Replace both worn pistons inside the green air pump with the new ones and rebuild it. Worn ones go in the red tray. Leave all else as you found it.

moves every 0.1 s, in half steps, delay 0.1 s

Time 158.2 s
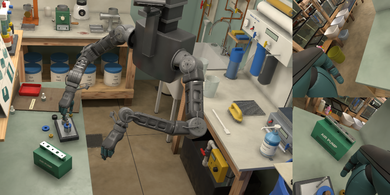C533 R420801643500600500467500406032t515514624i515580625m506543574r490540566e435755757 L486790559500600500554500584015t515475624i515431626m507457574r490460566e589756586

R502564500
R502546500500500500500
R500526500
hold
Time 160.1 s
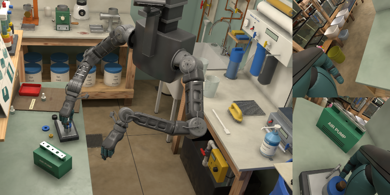C533 R420815643500600500467500405023t515521624i516573625m506543571r490540562e439759756 L486790559500600500554500584015t515475624i515431626m507457574r490460566e589756586

R500444500i501487497m500500497r500500497
R498428500m500500497r500501497
R496430497
R486460481m500500497r500501498
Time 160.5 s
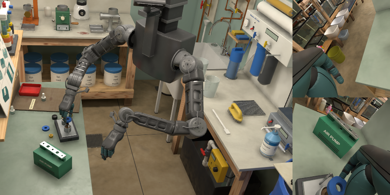C533 R420803643500600500467500406023t515520624i515573625m506543567r490541559e436756757 L486790559500600500554500584015t515475624i515431626m507457574r490460566e589756586

R471496463
R458534448t501513498m500501498r500501498
R451562441
R449576438
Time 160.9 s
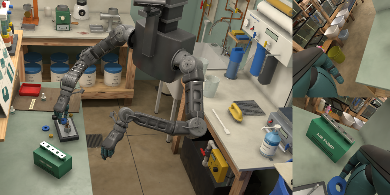C533 R413804634500600500467500405023t515520624i515573625m506544564r490542556e434757749 L486790559500600500554500584015t515475624i515431626m507457574r490460566e589756586

R450576437500500500500m500501499r500501500
R447576438
R449574440
R462570455
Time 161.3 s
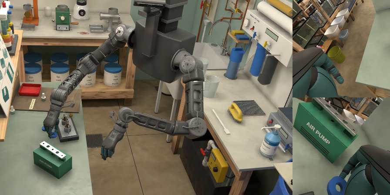C533 R402821621501600500468501405024t515520624i515572625m506545563r490543556e435762732 L486790559500600499554500584015t515475624i515431626m507457574r490460566e589756586

R477560471
R490542488
R496524497
hold
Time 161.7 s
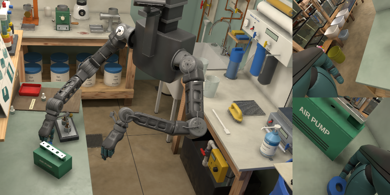C533 R398831615501600500468500405024t515520624i515572625m506545563r490543556e437763720 L486790559500600500554500584015t515475624i515431626m507457574r490460566e589756586

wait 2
Rt501510498i501491498
R500504500t500503500i500497500
Rt500499500i500501500
R502504500t500497500i500503500
Rt500495500i500505500
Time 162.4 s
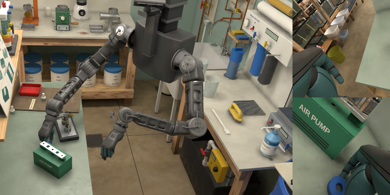C533 R398832615500600500467500405025t515519625i515573625m506545563r490543556e437763720 L486790559500600500554500584015t515475624i515431626m507457574r490460566e589756586

Rt500495500i500506500m500499505r500498504
Rt500497500i500507500m500500506r500499505
Ri500507501m500500506r500499505
R500502500i500506501m500500506r500499505
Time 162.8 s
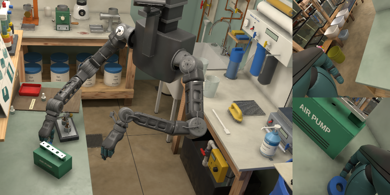C533 R398832615500600500467500405032t515514624i515577625m506544567r490542559e438764720 L486790559500600500554500584015t515475624i515431626m507457574r490460566e589756586

Rm500499505r500499505
R500498500r500499504
R502474502i499504500
R504444509i499501500m500500501
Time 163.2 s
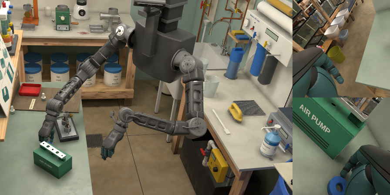C533 R398832615500600500467500405034t515514624i515582626m506544573r490541565e438764720 L486790559500600500554500584015t515475624i515431626m507457574r490460566e589756586

R511426535500502500500i500497500
R522426564500504500500e483484584
R528430579502506498500
R528428579500506498500
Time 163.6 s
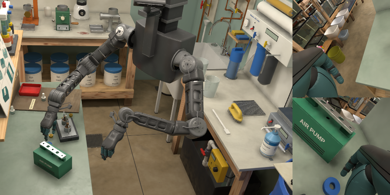C533 R401818623500600500466500406033t515514624i515581626m506544574r490540566e435761732 L486790559500600500554500584015t515475624i515431626m507457574r490460566e589756586

R531430578500504500500
R530434582500504500500
R531444588500506498500
R532458590500506498500
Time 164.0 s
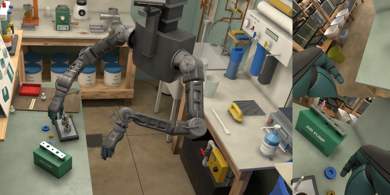C533 R407804640500600500462500407033t515514624i515580626m506544574r490540566e433755752 L486790559500600500554500584015t515475624i515431626m507457574r490460566e589756586

R530474580502506498500
R522484560
R512492533500502500500
hold
